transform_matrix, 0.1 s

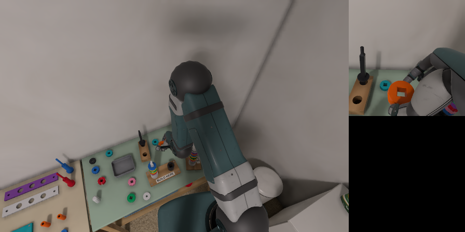R 469 170 252, 9 43 -90, 98 -20 0, 26, tips 16 18 124, 15 74 125, 7 45 62. Base. Camera 15 164 1055, 62 -8 -78, -12 -99 0
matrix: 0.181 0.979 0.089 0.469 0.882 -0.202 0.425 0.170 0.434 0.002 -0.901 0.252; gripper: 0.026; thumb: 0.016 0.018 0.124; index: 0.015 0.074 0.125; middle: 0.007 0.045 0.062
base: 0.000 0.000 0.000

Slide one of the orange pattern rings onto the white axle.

matrix: 0.082 0.996 0.033 0.429 0.895 -0.089 0.437 0.209 0.438 -0.006 -0.899 0.258; gripper: 0.011; thumb: 0.016 0.029 0.122; index: 0.016 0.064 0.123
base: 0.000 0.000 -0.001
